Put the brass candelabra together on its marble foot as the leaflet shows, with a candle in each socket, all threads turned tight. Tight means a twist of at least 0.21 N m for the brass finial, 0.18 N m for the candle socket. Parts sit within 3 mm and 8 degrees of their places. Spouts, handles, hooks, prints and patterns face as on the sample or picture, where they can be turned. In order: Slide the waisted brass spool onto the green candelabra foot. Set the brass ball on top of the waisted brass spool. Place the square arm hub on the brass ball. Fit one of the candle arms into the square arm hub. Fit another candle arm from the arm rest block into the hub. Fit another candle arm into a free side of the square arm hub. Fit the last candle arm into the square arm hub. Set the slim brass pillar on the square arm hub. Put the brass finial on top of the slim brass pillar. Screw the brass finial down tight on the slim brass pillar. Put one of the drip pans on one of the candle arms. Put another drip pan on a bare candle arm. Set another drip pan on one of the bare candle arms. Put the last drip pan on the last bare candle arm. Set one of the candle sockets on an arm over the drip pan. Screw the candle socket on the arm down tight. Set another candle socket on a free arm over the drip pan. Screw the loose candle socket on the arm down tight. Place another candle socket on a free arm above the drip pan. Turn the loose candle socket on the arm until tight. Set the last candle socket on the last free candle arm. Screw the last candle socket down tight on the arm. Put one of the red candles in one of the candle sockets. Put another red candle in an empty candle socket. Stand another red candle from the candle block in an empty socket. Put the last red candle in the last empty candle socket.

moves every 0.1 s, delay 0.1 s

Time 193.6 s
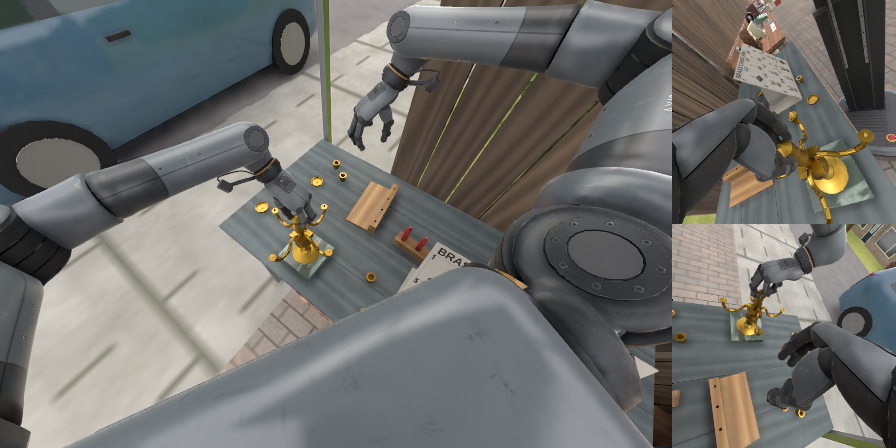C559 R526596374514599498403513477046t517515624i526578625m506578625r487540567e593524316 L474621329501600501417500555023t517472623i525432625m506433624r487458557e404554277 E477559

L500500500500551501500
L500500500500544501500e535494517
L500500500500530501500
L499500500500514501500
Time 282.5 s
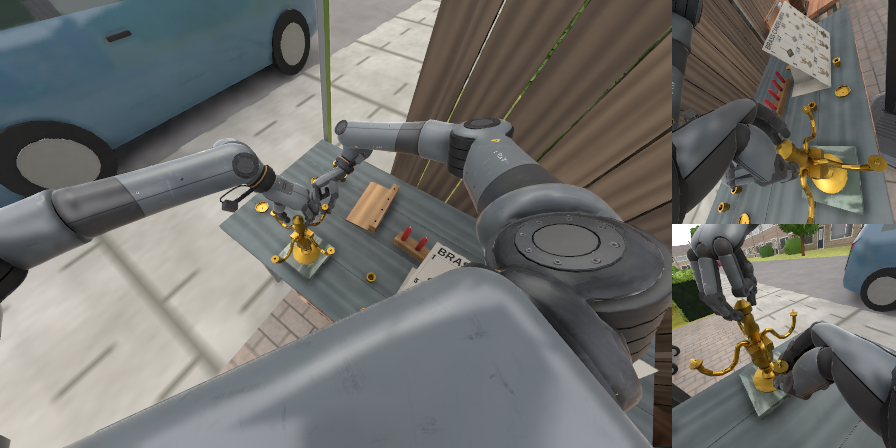C559 R492641350499570428400499500005t517536624i524555624m506558625r486543556e565564329 L475621329500600501400500506037t517480623i526426624m506427625r487460567e394553269 E477559

Lt500497500i500504500m500505500
Lt500497500i500504500m500505500
Lt500497500i500504500m500505500
Lt500496500i500504500m500500499
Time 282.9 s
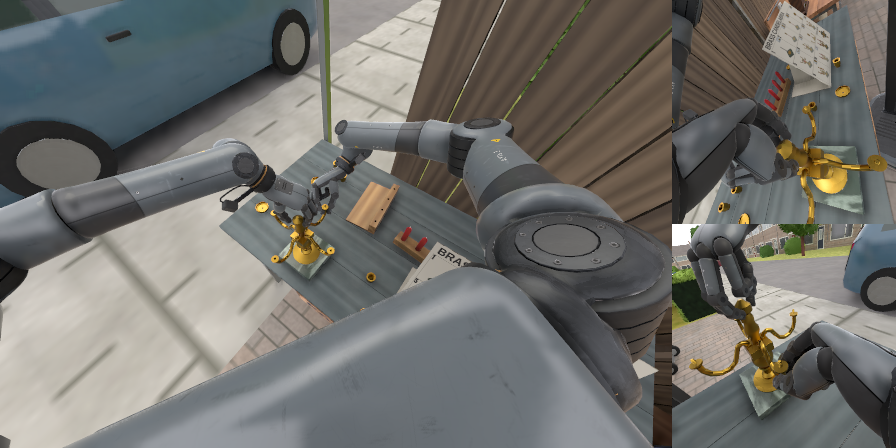C559 R492641350499570428400499501005t517536624i524555624m506558625r486543556e565564329 L475621329500600501400500506029t517477623i526431624m506432625r487460567e394553269 E477559

Lt500496500i500504500m500499499
Lt500496500i500499500m500499500
Lt500490498i500505499m500507499r500500499
Lt501481495i499511497m500511497r500500497
Rt501509497i500498500 Lt502480493i499513496m500512495
Lt502479493i499513496m500513495r500500497
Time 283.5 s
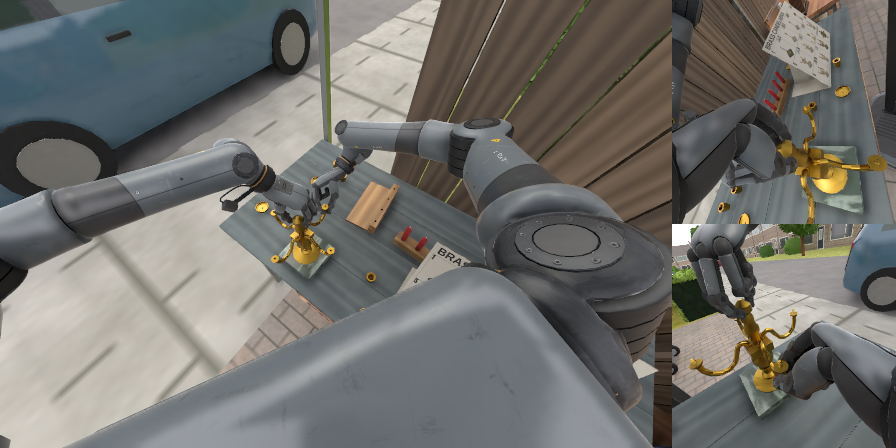C559 R492641350499570428400499500005t517536624i524555624m506558625r486543556e565564329 L475621329500600501400500506023t517473623i525433625m506433625r487460565e394553269 E477559

Lt502478493r500500497
Lr500500497
Lt503477492i499513496r500500497
L499500500t503476492m500513495r500500497
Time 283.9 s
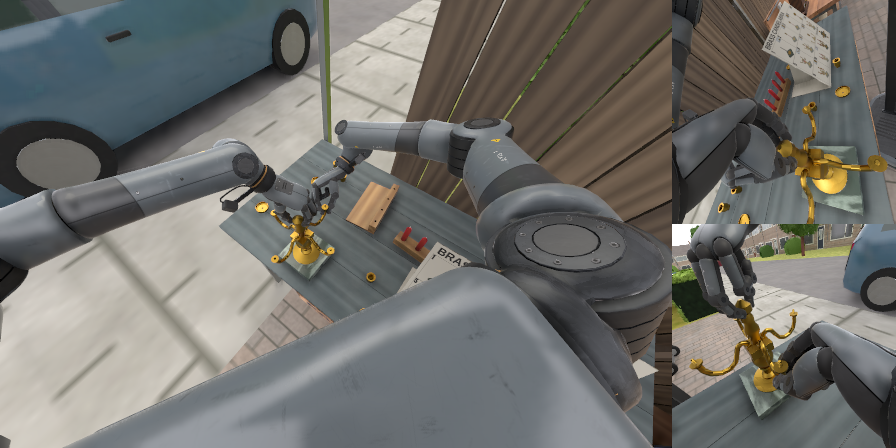C559 R492641350499570428400499501005t517536623i524556625m506558625r486543556e565564329 L475621329500600501400500506022t517473623i525434624m506434624r487460561e394553269 E477559

Li499514496
Lt503475492r500499498
Lt504472490i499516495m500515494
L498500499r500499499
Lt504471489m500516494r500499499
Lt504470488i499517494r500499499
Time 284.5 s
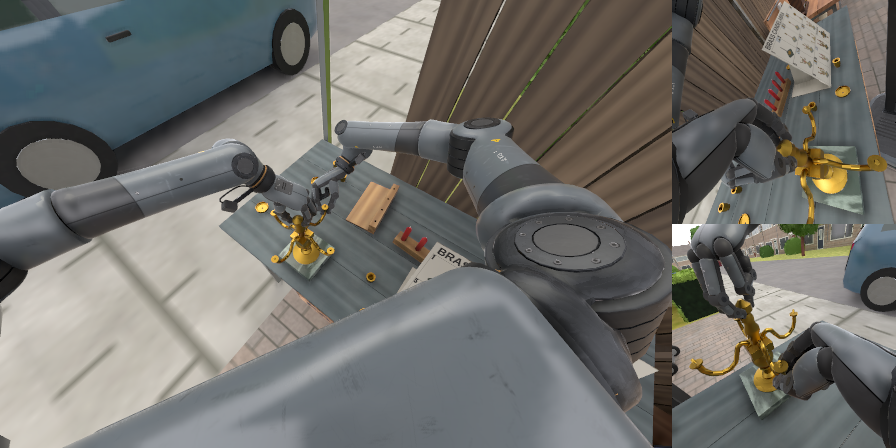C559 R492641349499570428400499500005t517536623i524556625m506558625r486543556e564564329 L474621329500600501400500506022t517472623i525434624m506434624r487459558e394553269 E477559

Lr500499499
L499501500500502500500m500517493r500499499
L499501500500513500500
L499500500500526500500
L499500500499532500500e522502520
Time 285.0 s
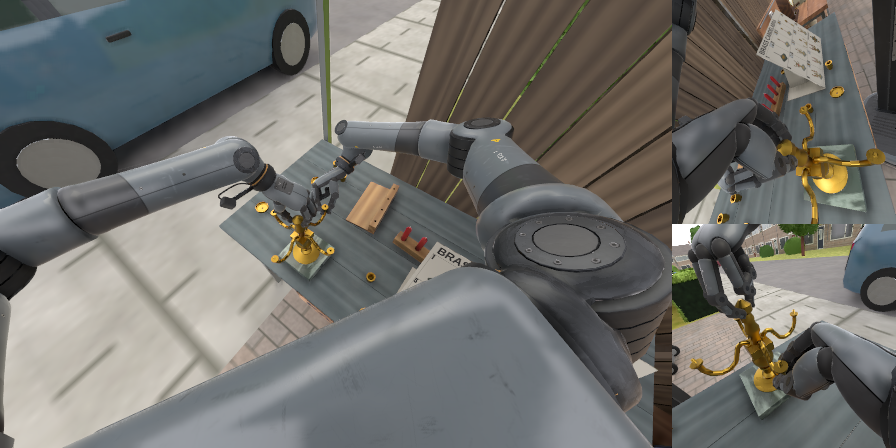C559 R492641350499570428400499500005t517536623i524556625m506558625r486543556e564564329 L474622330500600501402500519021t519471623i525433624m506434625r486457556e395554270 E477559

L499500499499532501500
L499500498500521501500t498472489i498519494m500515493
Rt500510497i500496498
Rt500511496i500495498m500494497 L498500498
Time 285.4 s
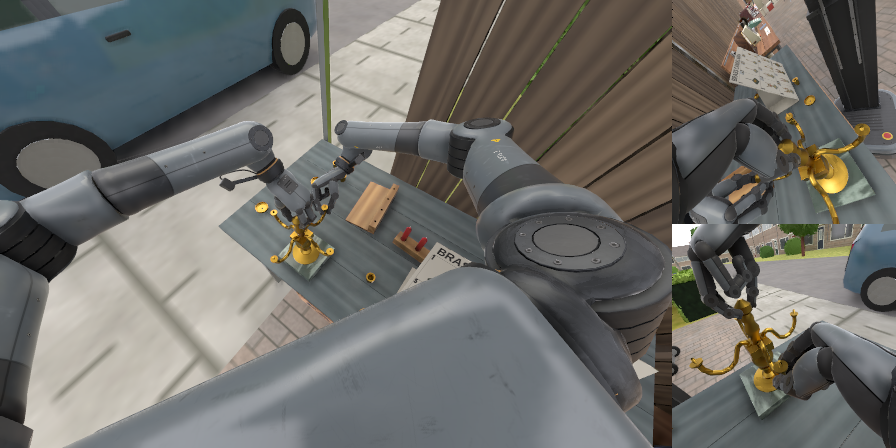C559 R492641349499570428400499500005t517536623i524556625m506558625r486543556e564564328 L474622329500600501414500551020t523471623i525433625m506436624r486457556e403555276 E477559

Rt500510497i500497498 Lt495471489m500514494
Rt501509497i500498499
R498500501500498500500
R496500502500495500500
R495499503501494500500 Lt494471489i499518494
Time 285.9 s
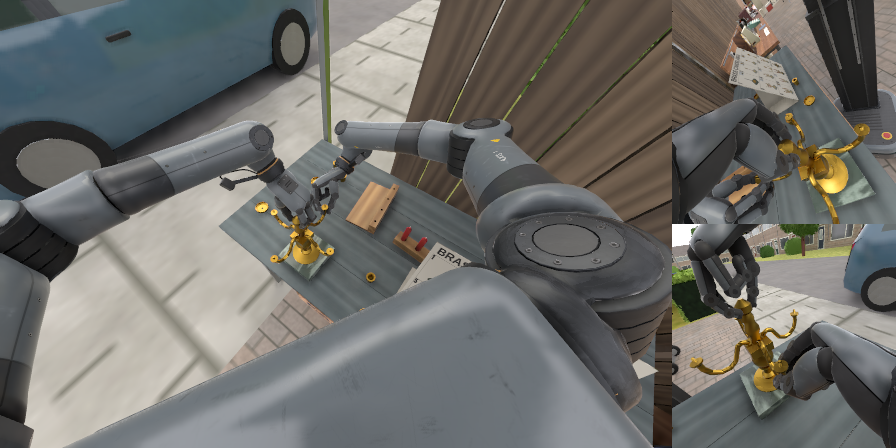C559 R492642350500570428400499499005t517536623i524556624m506559625r486543556e563564329 L474622330500600501414500551020t522471623i525433625m506436624r486457556e403555277 E477559

R495499503501495500500
R497499501500497499500
hold
hold
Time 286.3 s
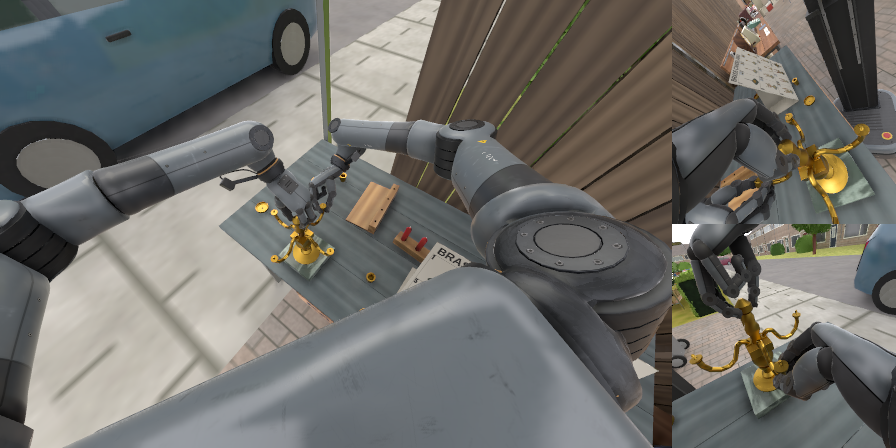C559 R491642351505570429400499493005t517536623i524556624m506559625r486543556e558565329 L475622330500600501414500551021t521471623i525433625m506436624r486457556e403555277 E477559

L498500499500512500500t493472488
L498500499500521500500
R499500500 L498500499500517500500
hold
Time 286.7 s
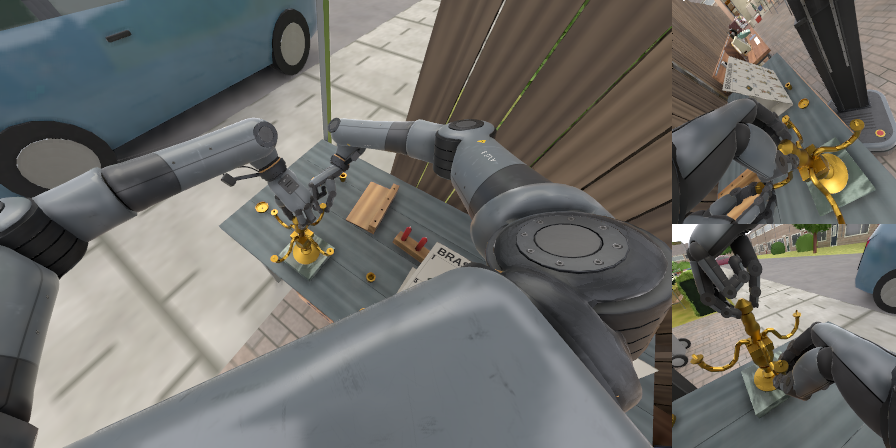C559 R491641351505570429400500492005t517536623i524556624m506558625r486543556e558565330 L475622330501600501422500562021t521471623i525433625m506435625r486457556e406555279 E477559

hold
Lt494479493i499514496m500512495
Lt498493498i500505499m500504499
Lt500501500i500499500m500499500
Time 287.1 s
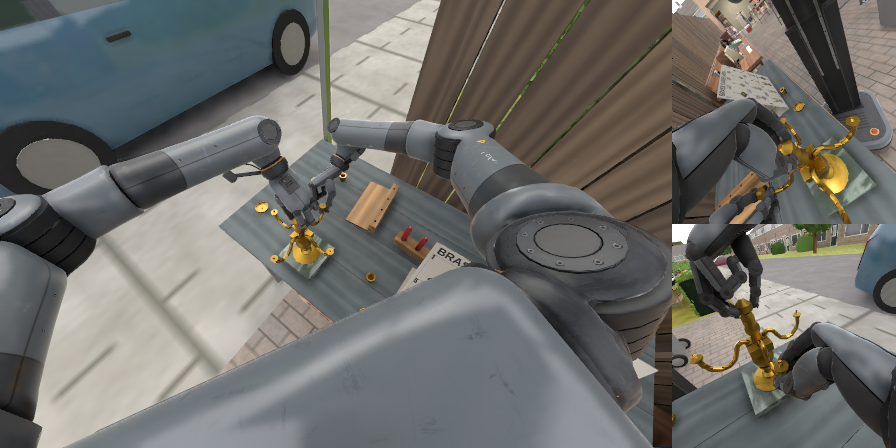C559 R491642351505570429400499492005t517536623i524556624m506559625r486543556e558565329 L474622330501600501425500566021t521472623i525433625m506435625r486457556e407555279 E477559

Lt500501500i500499500m500499500
Lt500502500i500498500m500499500
Lt500502500i500498500m500499500
Lt499506500i500495500m500495499r500501502
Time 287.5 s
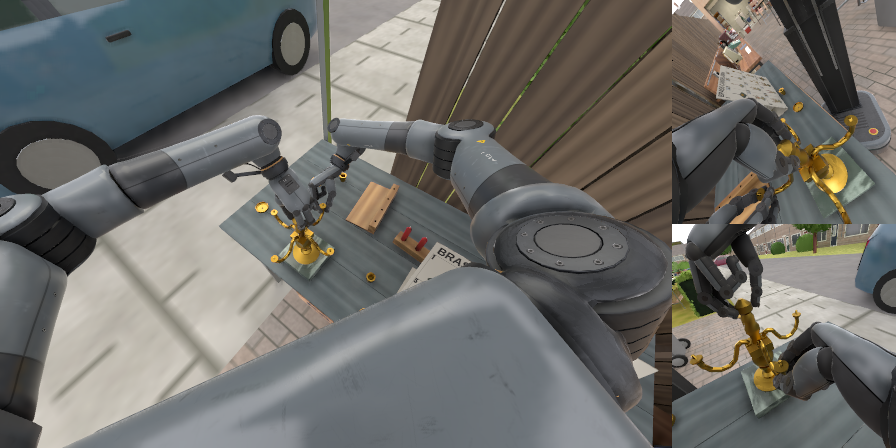C559 R491642351505570429400500492005t517536623i524556624m506558624r486543556e558565329 L474622329501600501426500567026t521474623i526431625m506432625r486457556e408555279 E477559

Lt498511500i501490500m500488499r500501505
Lt497509501i501493500m500488499r500503506
Lm500494500r500502506
Lt498502500r500501505
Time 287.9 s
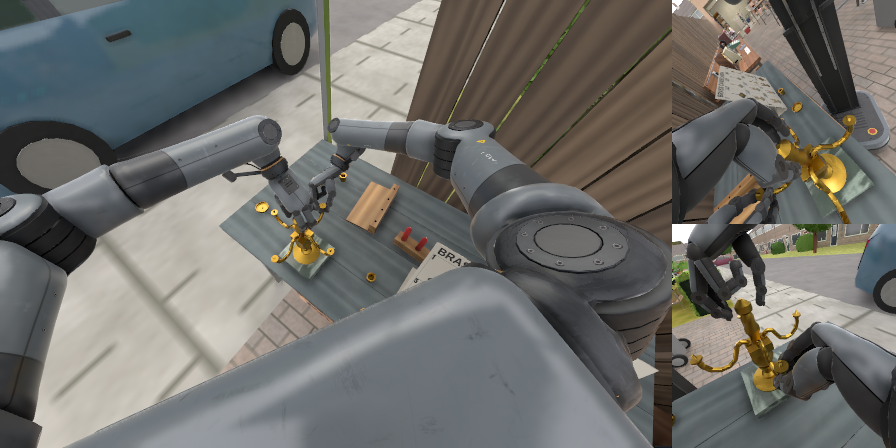C559 R491642351505570429400500492005t517536623i524556624m506558624r486543556e558565330 L474622329500600501426500567046t519483624i526422625m506420624r487460562e408555280 E477559

Lm500502500r500500504
hold
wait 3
L501500499
hold
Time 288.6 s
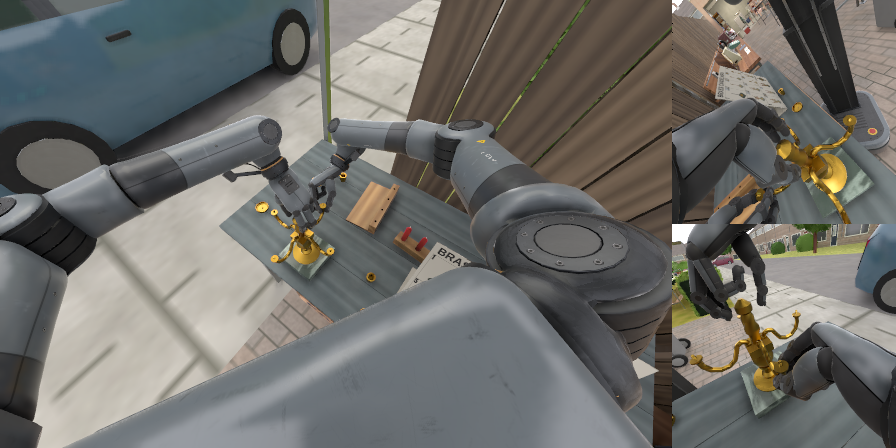C559 R491642351505570429400500492005t517536623i524556624m506558624r486543556e558565329 L474622329501600501426500567046t517484623i526422625m506422624r487460566e408555280 E477559

L501500500
hold
hold
hold
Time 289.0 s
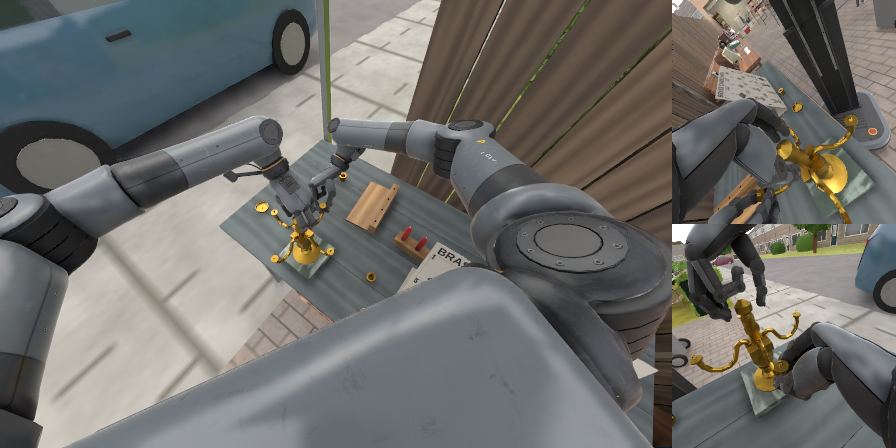C559 R491642351505570429400500492005t517536623i524556624m506558624r486543556e558565329 L475622329501600501426500567046t517484623i526422625m506422624r487460566e408555280 E477559

R501500499500502500500t500504499i500499500m500497499 L500500499
R503500498500503500500t500501500i500499500m500499500
Rt500499500i500501500m500501500
R501499499500501500500t500498500i500502500m500502500
Rt500498500i500503500m500503500
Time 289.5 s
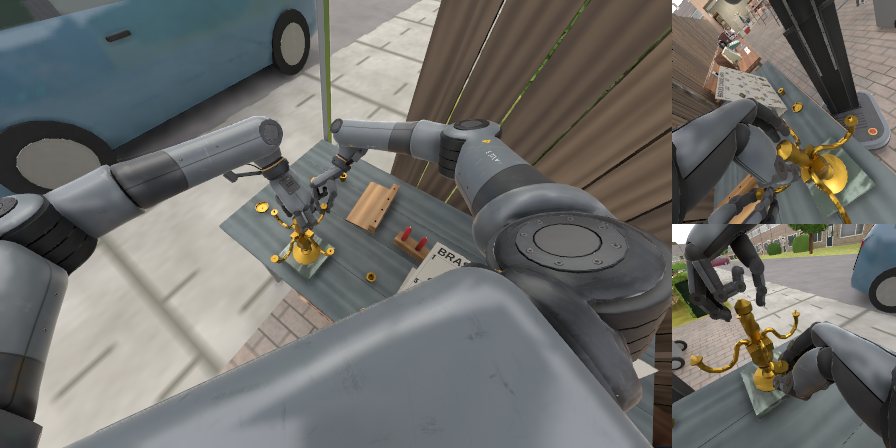C559 R491642350503570429400500495006t517535624i524556625m506559625r486543556e561565329 L475622329500600501426500567046t517484623i526422625m506422624r487460566e408555280 E477559

Rt500497500i500503500m500503500
Rt500492500i501510500m500508500r500499504
Rr500498506
Rr500498507
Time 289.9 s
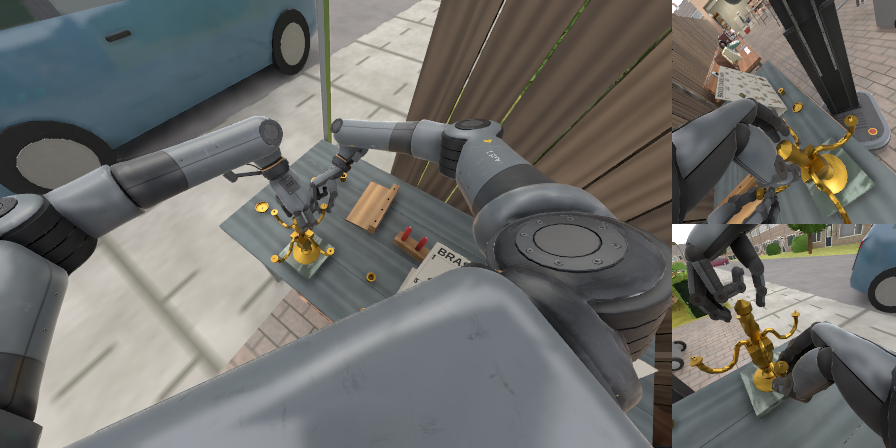C559 R491641350503570429400500496015t517531624i525561625m506563625r487542557e561564329 L475622329501600501426500567046t517484623i526422625m506422624r487460566e408555280 E477559

Rr500499505
R500500501r500500504 L500498500t499503500i500497500m500497500
R500500508 L500490500t499509500i501492500m500492500
R499500517r500500502 L500481499t500510500i501490500m500490500
